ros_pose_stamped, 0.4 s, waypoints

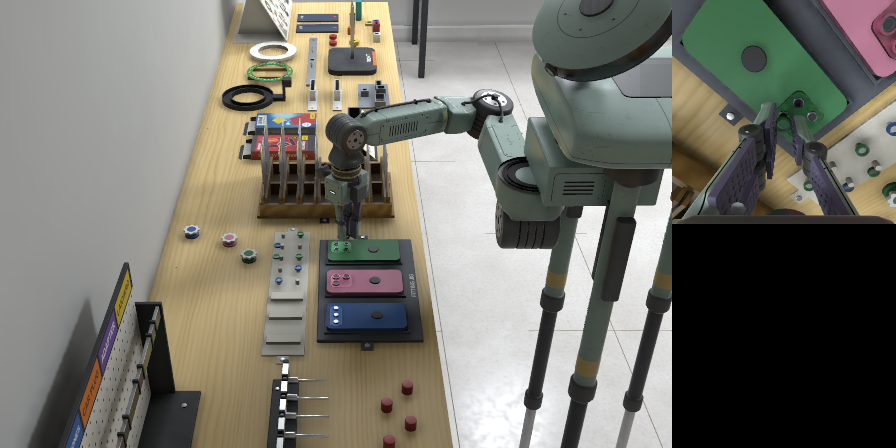R 575 -200 59, 0 0 -100, 70 71 0, 14. Base. Camera 591 1365 1120, 0 -83 -55, -100 0 -1
pose: {position: {x: 0.5753, y: -0.2001, z: 0.0591}, orientation: {x: 0.380, y: 0.925, z: 0.000, w: 0.002}}
gripper: {position: 0.0138}
base: {forward: 0.0000, left: 0.0000, turn_left: 0.000}

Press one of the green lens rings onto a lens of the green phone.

pose: {position: {x: 0.5761, y: -0.2004, z: 0.0451}, orientation: {x: 0.384, y: 0.923, z: 0.000, w: 0.002}}
gripper: {position: 0.0091}
base: {forward: 0.0000, left: -0.0002, turn_left: 0.000}
